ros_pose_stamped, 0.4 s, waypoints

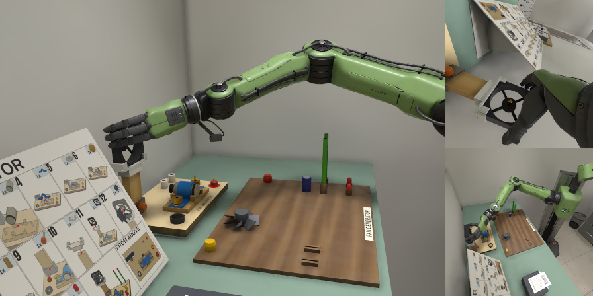R 589 -663 215, 50 -82 -28, 86 51 3, 96, tips 15 -17 120, 21 111 121, 4 111 122, -13 112 118. Base. Camera 996 167 428, -61 -75 -27, -77 64 -3
pose: {position: {x: 0.5888, y: -0.6631, z: 0.2149}, orientation: {x: 0.402, y: 0.692, z: -0.286, w: 0.527}}
gripper: {position: 0.0960}
thumb: {thumb_x: 0.0152, thumb_y: -0.0167, thumb_z: 0.1202}
index: {index_x: 0.0209, index_y: 0.1110, index_z: 0.1213}
middle: {middle_x: 0.0039, middle_y: 0.1114, middle_z: 0.1224}
ring: {ring_x: -0.0126, ring_y: 0.1121, ring_z: 0.1184}
base: {forward: 0.0000, left: 0.0000, turn_left: 0.000}

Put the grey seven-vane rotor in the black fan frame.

pose: {position: {x: 0.5878, y: -0.6632, z: 0.3113}, orientation: {x: 0.403, y: 0.692, z: -0.285, w: 0.526}}
thumb: {thumb_x: 0.0152, thumb_y: -0.0170, thumb_z: 0.1201}
index: {index_x: 0.0203, index_y: 0.1112, index_z: 0.1212}
middle: {middle_x: 0.0039, middle_y: 0.1114, middle_z: 0.1223}
